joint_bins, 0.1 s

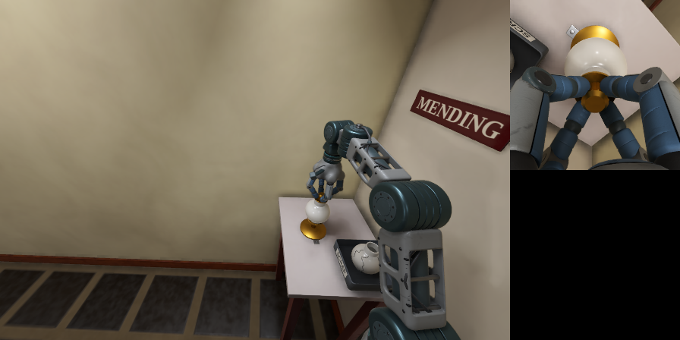R joints 53 -61 27 64 -6 90 17, 590 -60 206, 0 0 -100, 100 -4 0, 21, tips 0 -21 156, 21 0 157, 0 20 157, -19 0 157. Torso joints 503. Base. Camera 28 168 694, 83 5 -56, 6 -100 0

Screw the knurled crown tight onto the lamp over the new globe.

126 128 126 130 145 127 155 10 128 128 128 128 128 128 128 128 128 128 128 128 128 128 128 128
